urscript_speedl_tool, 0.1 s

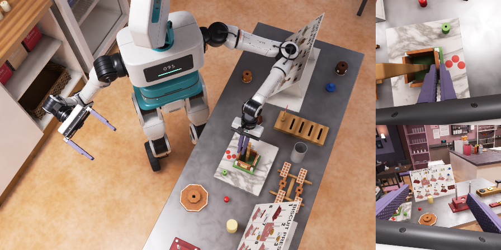R -425 1330 637, 79 16 -60, -62 27 -74, 128. L 125 1634 721, -15 94 -30, -90 0 45, 7. Base. Camera 1725, -6 88 47, 100 7 0

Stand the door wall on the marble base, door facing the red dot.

speedl(in_tool([0.000, 0.000, 0.000, 0.00, 0.00, 0.00]), a=5) # right
rq_move(0) # right
speedl(in_tool([-0.009, -0.001, 0.026, 0.00, 0.00, 0.00]), a=5) # left
rq_move(240) # left
set_base([0.000, 0.000, 0.00])
